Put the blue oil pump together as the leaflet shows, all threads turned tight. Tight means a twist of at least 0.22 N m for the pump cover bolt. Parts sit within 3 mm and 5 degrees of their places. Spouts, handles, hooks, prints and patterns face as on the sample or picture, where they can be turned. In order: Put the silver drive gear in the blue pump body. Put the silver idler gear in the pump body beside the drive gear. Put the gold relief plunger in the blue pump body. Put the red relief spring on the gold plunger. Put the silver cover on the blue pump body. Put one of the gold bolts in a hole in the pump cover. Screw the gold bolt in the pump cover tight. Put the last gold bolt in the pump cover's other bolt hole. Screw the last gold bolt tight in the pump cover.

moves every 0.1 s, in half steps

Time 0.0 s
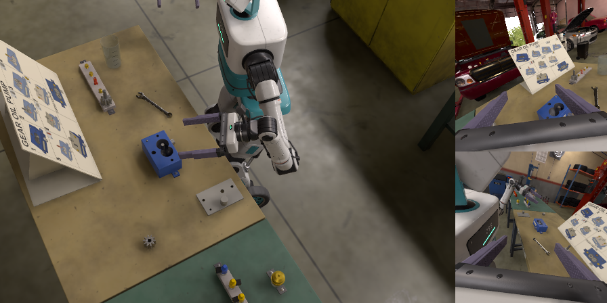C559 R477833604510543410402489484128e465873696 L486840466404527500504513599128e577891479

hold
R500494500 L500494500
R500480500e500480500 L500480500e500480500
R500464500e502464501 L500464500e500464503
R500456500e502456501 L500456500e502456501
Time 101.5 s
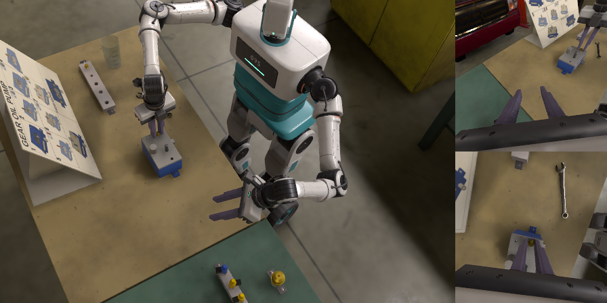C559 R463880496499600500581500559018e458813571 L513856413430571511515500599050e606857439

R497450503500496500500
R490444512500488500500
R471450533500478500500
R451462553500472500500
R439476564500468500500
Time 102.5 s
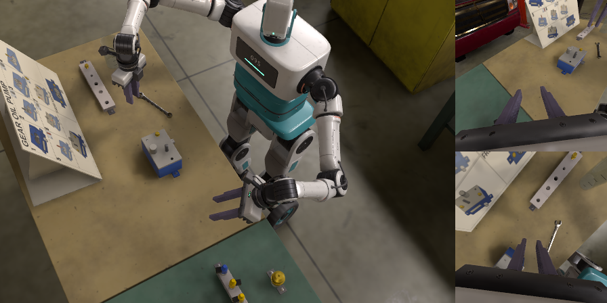C559 R439865523500600500543500590026e451810596 L513856413430571511516500599050e606857439

R433506574500464500500
R433506574500464500500
R433508572502464501500
R433510572502464501500
R433512572500464500500
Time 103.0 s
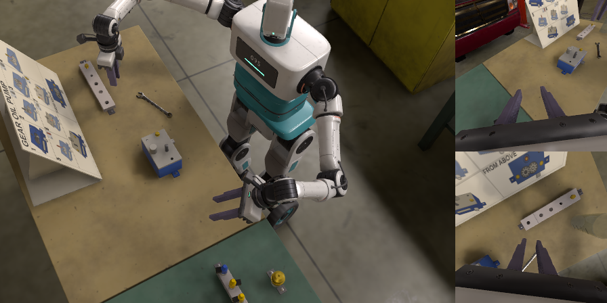C559 R423866541500600500514500599026e449815611 L513856413430571511516500599050e606857439

R433514572500464500500
R434516573502464501500
R436518571502464501500e502508528
R434520570500464503500e502508525
R434522570499464502500e502512523
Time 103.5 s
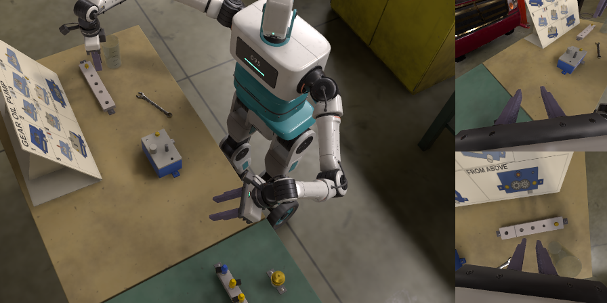C559 R405871562501600500479500598026e450819621 L513856413430571511516500599050e606857439

R436530568500464500500
R438536565502466501500
R450546555502472501500
R463548540500480503500
R479542521
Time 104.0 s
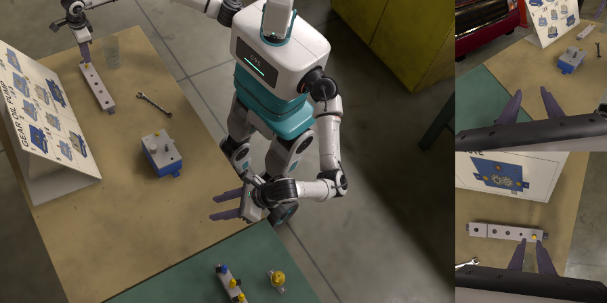C559 R389882580500600500450500587026e450824623 L513856413430571511515500599050e606857439

R493532508
R500518500
hold
hold
hold
hold
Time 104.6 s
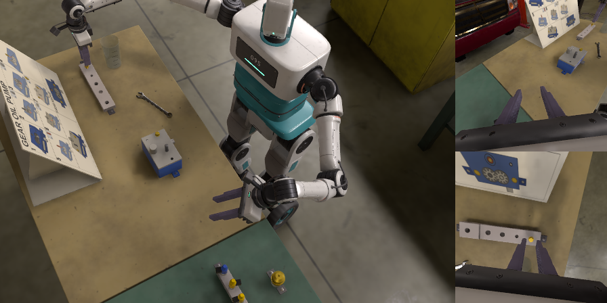C559 R388887581500600500450500586026e450826624 L513856413430571511515500599050e606857439

R498508499
R500520497501498498500
R500524497
R500522497
R500518500
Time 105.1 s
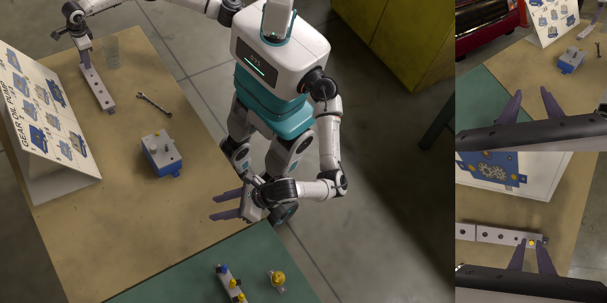C559 R388892580501600500449500586026e449827623 L513856413430571511515500599050e606857439

R502514501
R500508500
hold
R500500500
R500500500500500500474
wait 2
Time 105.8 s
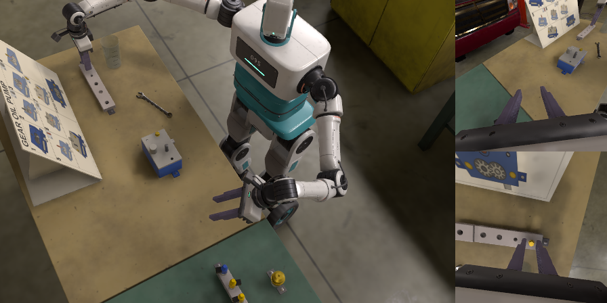C559 R388893580500600500449500586026e449828623 L513856413430571511515500599050e606857439

hold
hold
hold
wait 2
R500488500
R500474500
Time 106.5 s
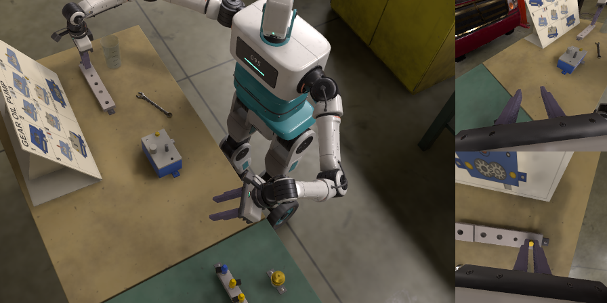C559 R388892580500600500449500586011e449828623 L513856413430571511515500599050e606857439

R504466495500494500500
R510462488500484500500
R525458471500476500500
R539456455500470500500
R548460444500464500500
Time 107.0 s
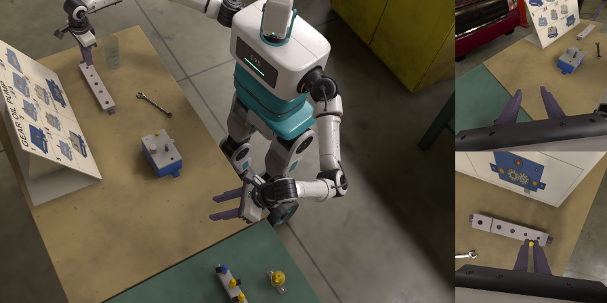C559 R393881574500600500435500576011e450824623 L513856413430571511515500599050e606857439

R552466439500462497500e502478486
R555472436500462497500
R556474435500462500500
R556476435500462500500
R556476435498464499500
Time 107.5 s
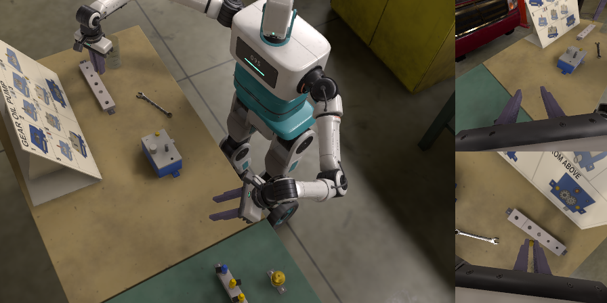C559 R408873557500600501412499547011e449820617 L513856413430571511515500599050e606857439

R556480435498462499500
R556482435498462499500
R558482433501464498500
R556482432500464500500
R556484432498462499500
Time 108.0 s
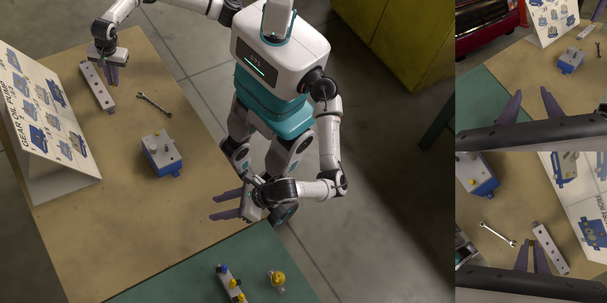C559 R423868538500600501401500513011e449816606 L513856413430571511515500599050e606857439

R556486435498462499500
R556486435500462500500
R558486433500462500500e512482447
R559488432498462499500
R558488433498464499500
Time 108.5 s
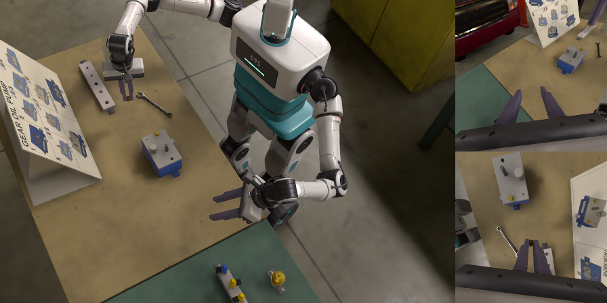C559 R439864519500600500403500476011e451813591 L513856413430571511515500599050e606857439

R558490433500464500500
R556490432500462500500
R556492432499462502500
R558492433497462500500
R558494433498462499500
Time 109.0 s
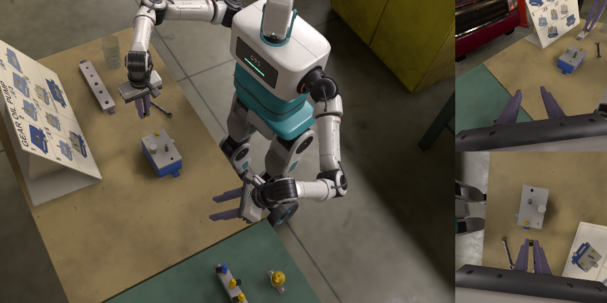C559 R453862502500600501416500446011e457811573 L513856413430571511515500599050e606857439

R558496433500462500500
R556498432499464502500
R556500432499464502500
R558506433497462500500
R556514435497464500500
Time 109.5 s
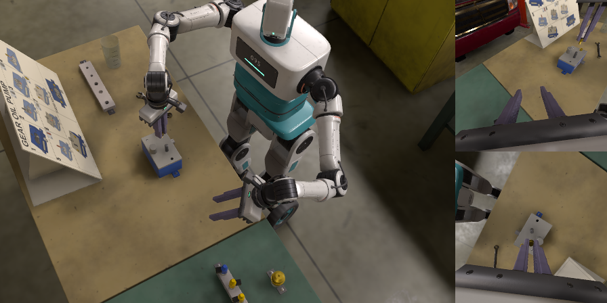C559 R469861483500600501440501420011e470811554 L513856413430571511515500599050e606857439

R547526446500476500500
R535536459500488500500
R517538478
R504532493
R500518500500500500500
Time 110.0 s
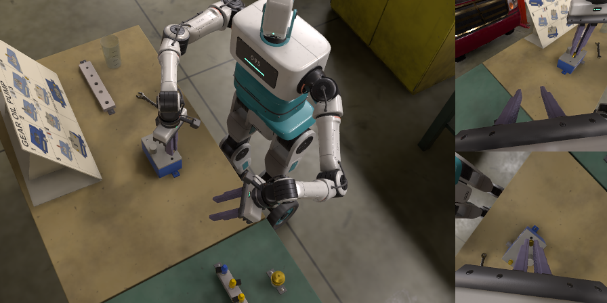C559 R478870472500600500454500411011e477816546 L513856413430571511515500599050e606857439

hold
R500500500
hold
hold
R500502500499500502500
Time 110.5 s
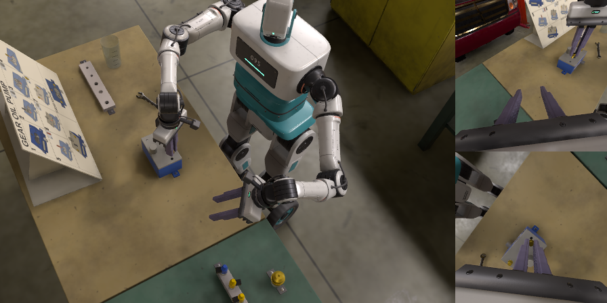C559 R478871472500600500454500411011e477816546 L513856413430571511516500599050e606857439

R500506500
R499510502
R499512502
R500512500
R500512500
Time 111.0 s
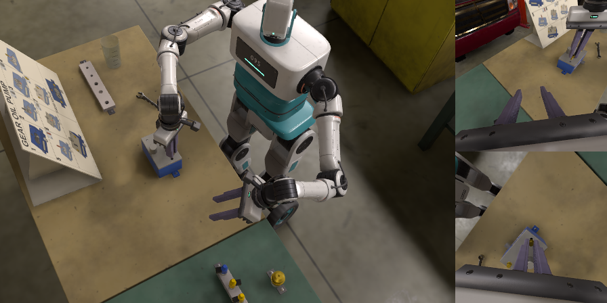C559 R478873472499600500454500411011e475817546 L513856413430571511515500599050e606857439

R500510500
R500510500
R500510500
R498512499
R500512500
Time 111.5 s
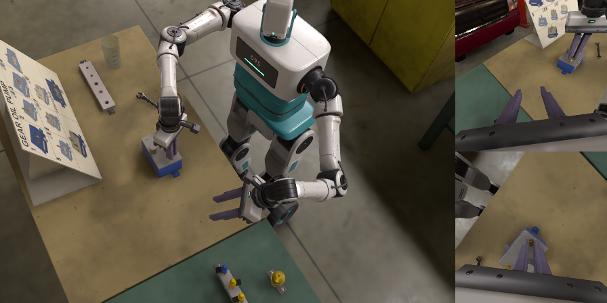C559 R478877472499600500454500411011e475819547 L513856413430571511515500599050e606857439

R500510500
R500510500
R500510500
R500510500
R500510500
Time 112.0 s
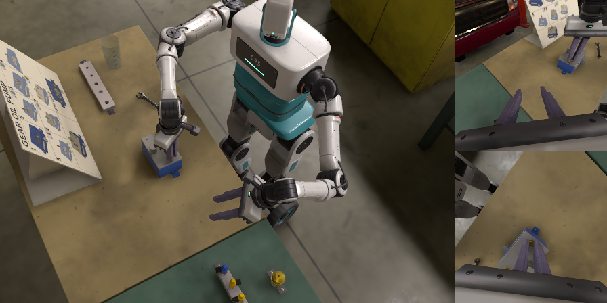C559 R478879472500600500454500411011e474820547 L513856413430571511515500599050e606857439

hold
hold
R500502500500544500500
R502502501500588500500
R500502500500604500500
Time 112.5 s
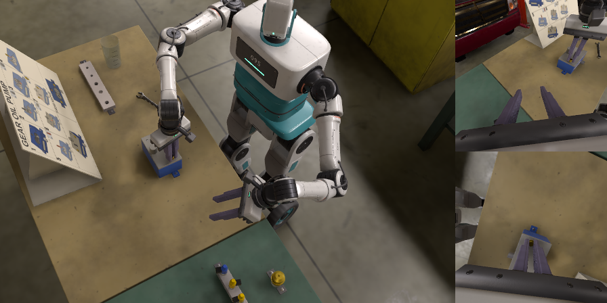C559 R478880472500600500421500438011e474820547 L513856413430571511515500599050e606857439

R501502498500606500500
R501502498499606502500
R500502500497606500500e497488503
R500502500497606500500
R498502499497606500500
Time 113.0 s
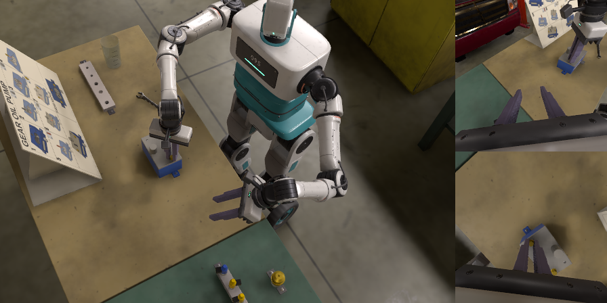C559 R478880472499600500406500534011e474818547 L513856413430571511515500599050e606857439

R498502499500606500500
R498502499500606500500
R498500499497604500500
R498500499497604500500
R497500500498606499500
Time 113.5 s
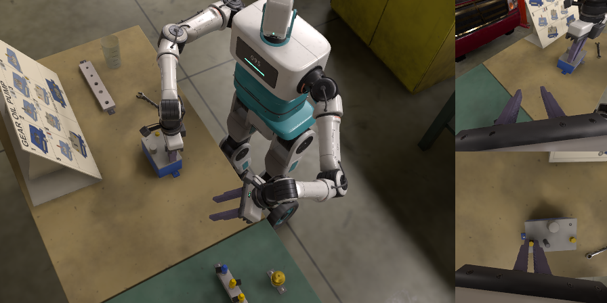C559 R478880472499600500468500595011e475817547 L513856413430571511515500599050e606857439

R497500500500606500500
R497500500500606500500
R497500500499606502500
R499500502499606502500
R499500502500598500510
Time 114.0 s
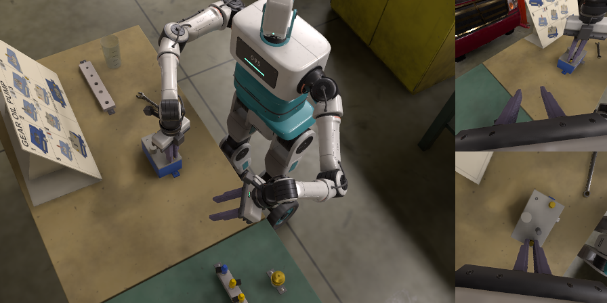C559 R478880472499600500571500571011e476815547 L513856413430571511515500599050e606857439

R499500502500560500506
R499500502499520502500
hold
R499500502500500500500
hold
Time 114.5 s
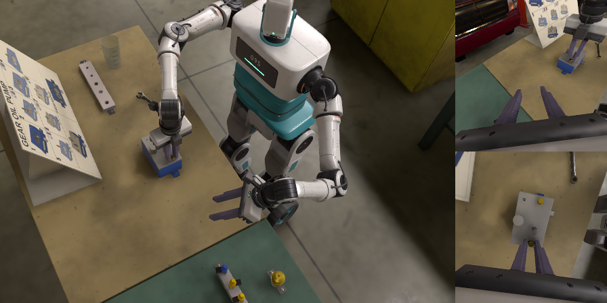C559 R478880472499600500582501557017e476814547 L513856413430571511516500599050e606857439

hold
hold
R502500501500454500500
R500500500500410500500
R498500499502396501500
R500500500502396501500
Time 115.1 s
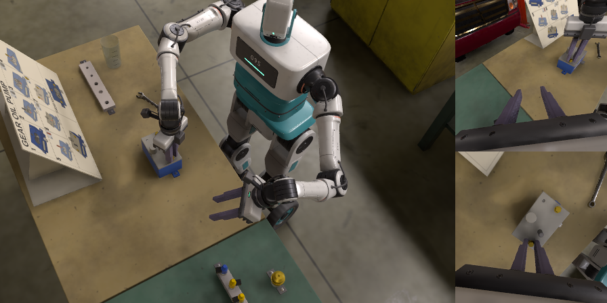C559 R478880472499600500542500591017e475816547 L513856413430571511516500599050e606857439

R502500501500394500500
R499498502500394500500
R498500499502396501500
R501500498502396501500
R503500500500394500500
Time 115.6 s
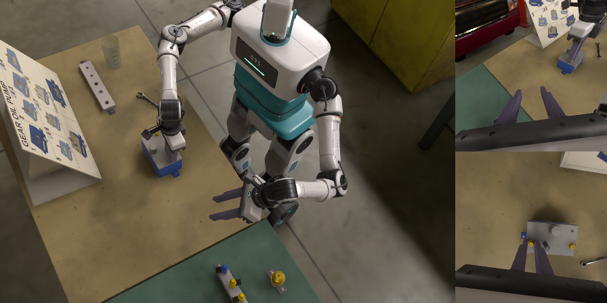C559 R478880472499600500446499584017e475818547 L513856413430571511515500599050e606857439

R499500502500394500500
R499500502502394501500
R500500500502396501500
R501500498500396500500
R500500500501394498500
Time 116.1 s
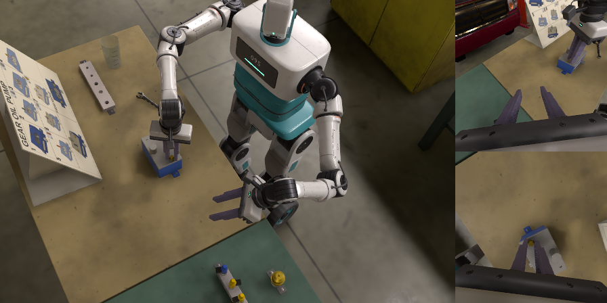C559 R478880472499600500400499509017e474819547 L513856413430571511515500599050e606857439

R500500500502394501500
R501500498502394501500
R500500500500394500500
R500500500500396500500
R499500502502396501500
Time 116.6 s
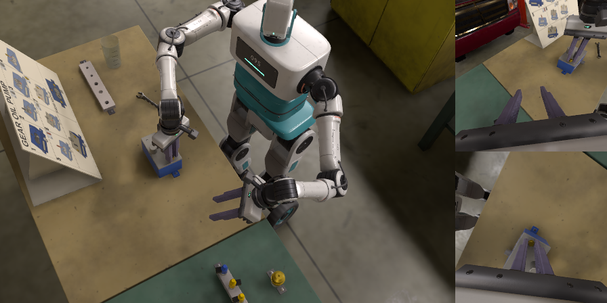C559 R478880472499600499448499415017e474820547 L513856413430571511515500599050e606857439

R500500500502394501500
R501500498503394500500
R500500500503396500500
R500500500500396500500
R499500502500394500500
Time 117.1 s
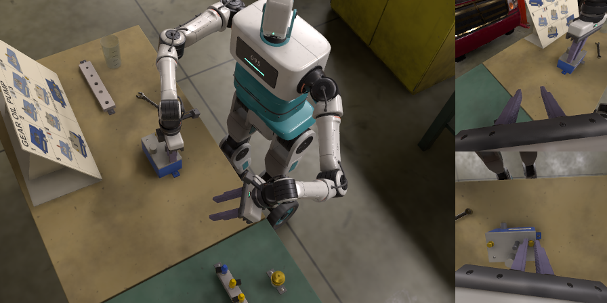C559 R478880472499600500544500410017e474822547 L513856413430571511515500599050e606857439

R500500500502394501500
R500500500502402501500
R500500500500440500500
R500500500500480500500
hold
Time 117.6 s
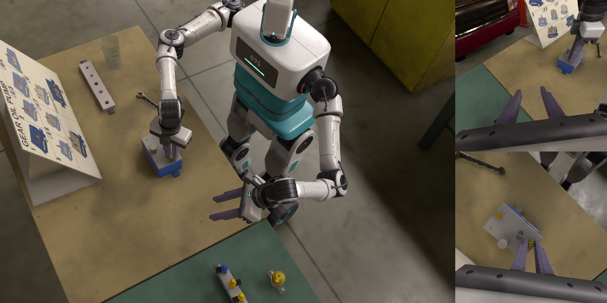C559 R478880472499600500591500458017e474822547 L513856413430571511516500599050e606857439

R500498500500500500482
hold
hold
hold
hold
hold
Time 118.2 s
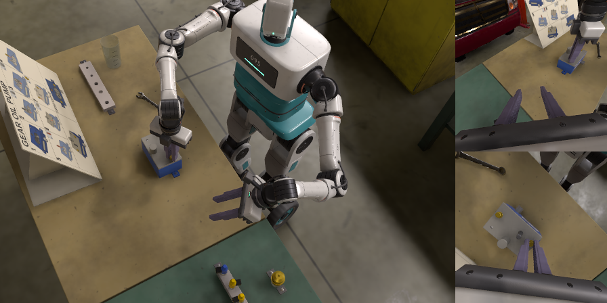C559 R478880472499600500591500458011e474822547 L513856413430571511515500599050e606857439

R500500500500546500500
R500500500500590500500
R500500500500604500500
R500500500498604499500
R499500502498604499500e497492503
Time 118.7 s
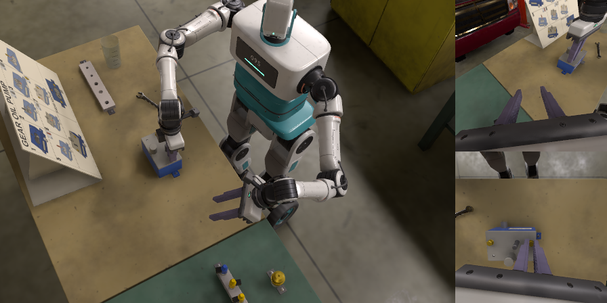C559 R478880472499600500539500408011e474822546 L513856413430571511515500599050e606857439

R499500502500606500500
R499500502499606502500
R499500502497604500500
R499500502498604499500
R499500502498606499500
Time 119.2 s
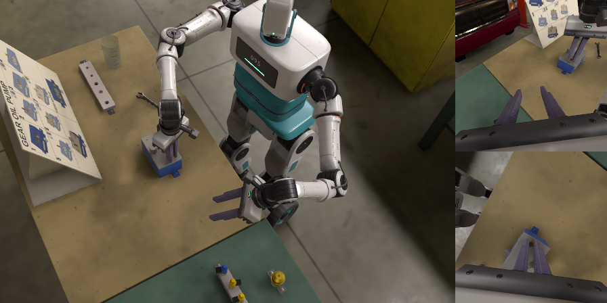C559 R478880472499600500435500424011e474820547 L513856413430571511515500599050e606857439

R499500502500606500500
R499500502500606500500
R499500502500606500500
R499500502500604500500
R499500502497604500500
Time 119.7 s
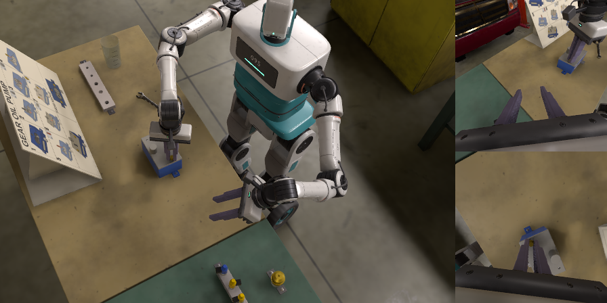C559 R478880472499600500401499514011e475819546 L513856413430571511515500599050e606857439

R500500503497606500500
R500500503500606500500e503488503
R500500503500606500500
R500500503500606500500
R502500501498604499500
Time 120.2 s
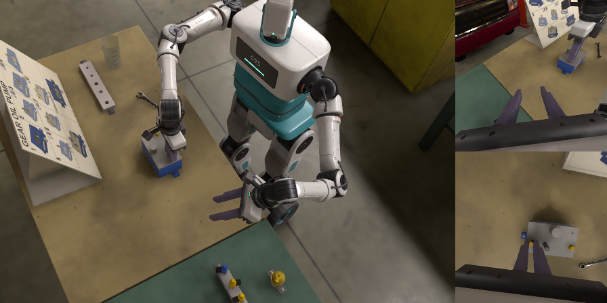C559 R478880472499600500451500587011e475817547 L513856413430571511515500599050e606857439

R502500501498604499500
R502500501498606499500
R502500501498606499500
R502500501498604499500
R500500500498604499500
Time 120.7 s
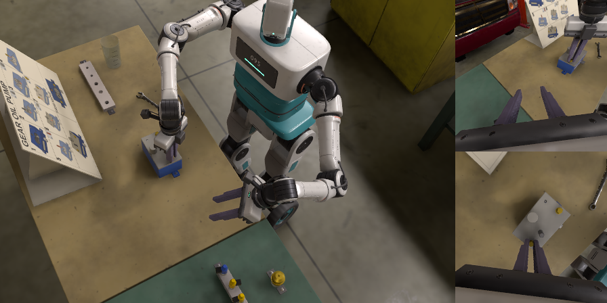C559 R478880472499600500555501583011e475815547 L513856413430571511515500599050e606857439

R500500500498598499510
R500500500498562499506
hold
R500500500500502500500
hold
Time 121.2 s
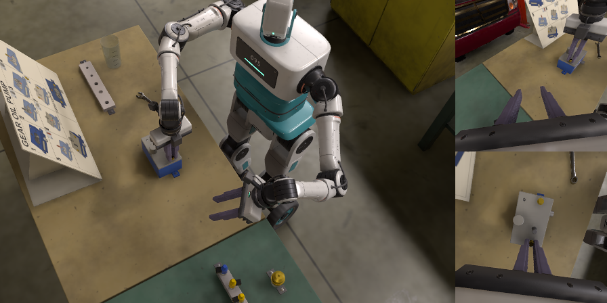C559 R478880472499600500582501557011e476814547 L513856413430571511516500599050e606857439

hold
hold
hold
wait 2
R500500500500456500500
R500500500500412500500
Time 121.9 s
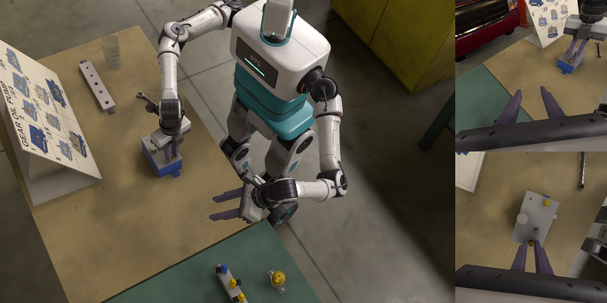C559 R478880472499600500566501575017e476814547 L513856413430571511516500599050e606857439

R500502500502396501500
R500502500502394501500
R500500500500394500500
R500498500500396500500
R500500500502396501500
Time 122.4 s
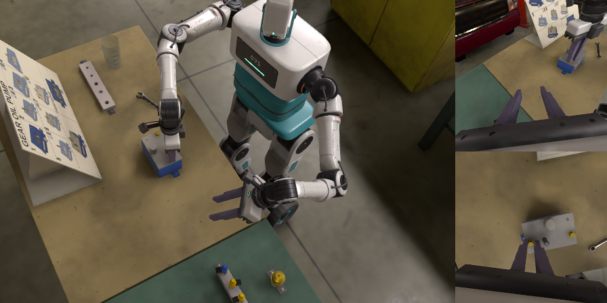C559 R478880472499600500473500596017e475817547 L513856413430571511516500599050e606857439

R501500498502394501500
R501500498500394500500
R500500500500394500500
R499500502502394501500
R500500500502396501500
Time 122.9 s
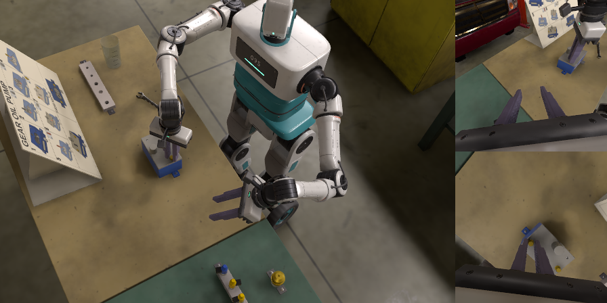C559 R478880472499600500404499528017e474818547 L513856413430571511515500599050e606857439

R500500500500396500500
R500502500501394498500
R500502500502394501500
R501500498502394501500
R500498500502396501500
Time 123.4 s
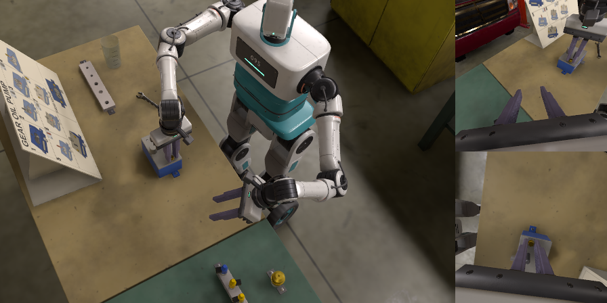C559 R478880472499600500425499434017e474820547 L513856413430571511515500599050e606857439

R500500500500396500500
R499500502500394500500
R500500500502394501500
R500500500503396500500
R500500500503396500500
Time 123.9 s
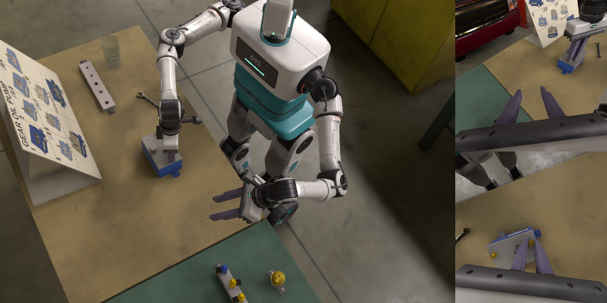C559 R478880472499600500515500401017e474821547 L513856413430571511515500599050e606857439

R500500500500394500500
R500500500500394500500
R500500500502394501500
R500500500502402501500
R500500500500440500500
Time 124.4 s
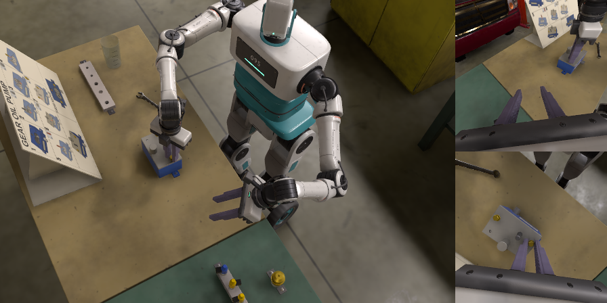C559 R478880472499600500589500454017e474822546 L513856413430571511515500599050e606857439

R500500500500480500500
hold
R500500500500500500482
hold
hold
hold
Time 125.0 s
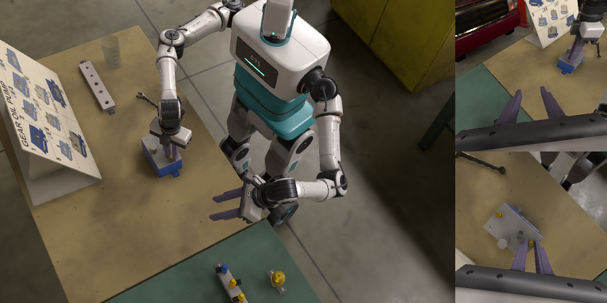C559 R478880472500600500591500458012e474822547 L513856413430571511515500599050e606857439

hold
hold
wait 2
R500500500500546500500
R500500500500590500500
R500500500500604500500
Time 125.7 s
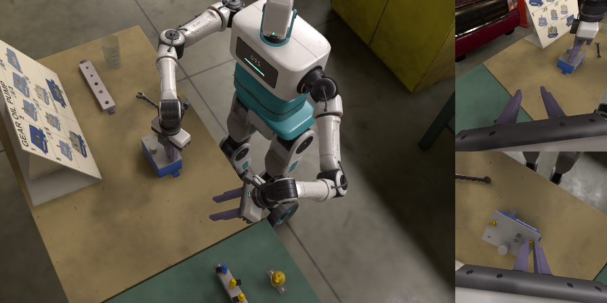C559 R478880472500600500572500430011e474822546 L513856413430571511515500599050e606857439

R500500500500604500500
R499500502500604500500
R499500502497606500500e496490505
R499500502497606500500
R499500502498606499500
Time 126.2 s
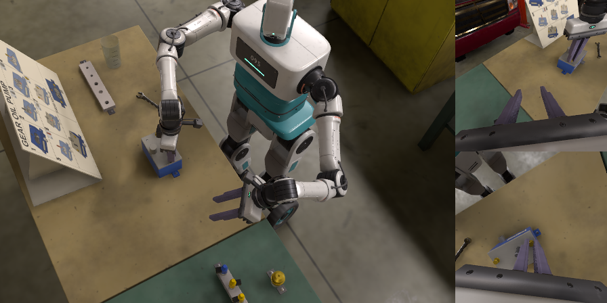C559 R478880472499600500480500402011e474820547 L513856413430571511515500599050e606857439

R499500502500606500500
R499500502500604500500
R499500502498604499500
R499500502498606499500
R499500502500606500500
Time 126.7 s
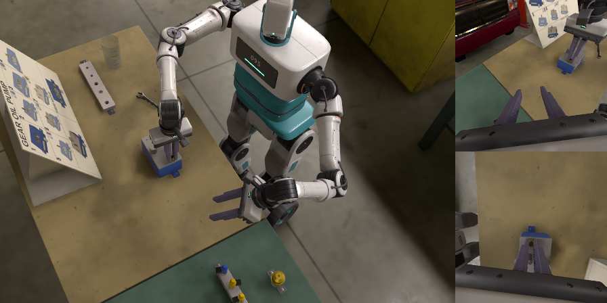C559 R478880472500600500406500465011e474820547 L513856413430571511515500599050e606857439

R499500502500606500500
R499500502499606502500
R499500502499604502500
R499500502497604500500
R500500503498606499500
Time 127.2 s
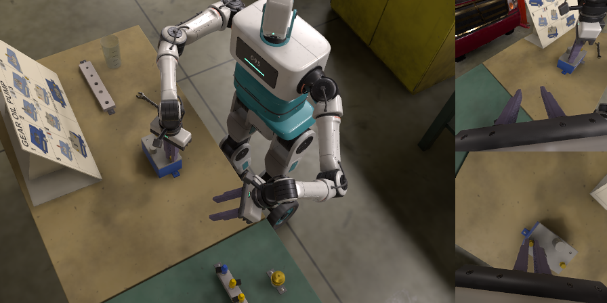C559 R478880472499600500420500560011e474818547 L513856413430571511516500599050e606857439

R500500503500606500500
R502500501500606500500
R502500501500606500500
R500500500500604500500e506486502
R500500500498604499500
